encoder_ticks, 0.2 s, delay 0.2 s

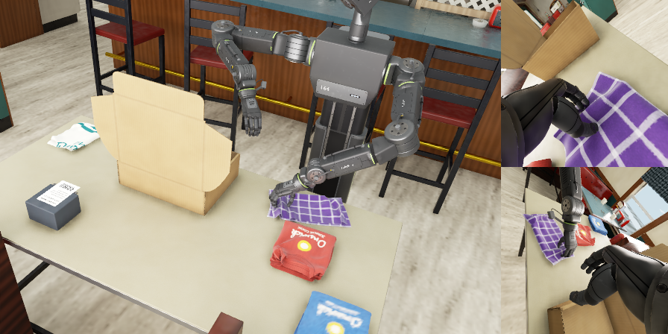R joints 107 91 -118 138 79 -46 4, 370 -245 222, 0 0 -100, 71 71 0, 44, tips 13 11 104, 18 68 106, 3 68 105, -11 68 102, -23 70 92. L joints 74 14 -117 81 77 -21 -1, 460 -70 13, 0 -1 -100, -25 97 -1, 34, tips 12 -14 104, 18 -61 105, 4 -60 105, -11 -58 102, -23 -60 92. Torso joints 787. Base. Camera 1671 240 1031, -77 -28 -58, -40 91 9
3263,3081,706,3622,2944,1528,2097,44,13,11,104,18,68,106,3,68,105,-11,68,102,-23,70,92,2885,2205,719,2975,2925,1814,2039,34,12,-14,104,18,-61,105,4,-60,105,-11,-58,102,-23,-60,92,787,0,0,2048

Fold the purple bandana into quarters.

3263,3081,706,3621,2945,1528,2097,44,13,10,105,18,68,106,3,68,105,-11,68,102,-23,70,92,2883,2208,717,2974,2925,1816,2036,12,12,-19,104,18,-55,105,4,-54,105,-11,-50,102,-23,-52,92,787,0,0,2048
